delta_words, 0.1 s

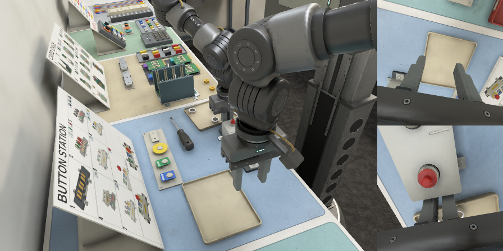R 88 588 729, 0 100 0, -95 0 -31, 8. L 93 445 365, 0 100 0, -95 0 -31, 46. Base. Camera 617, -5 62 78, 100 8 0

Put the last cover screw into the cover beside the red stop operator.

R left 1 down 1 away 1 tipaway 0 close 8 L right 0 B500500500
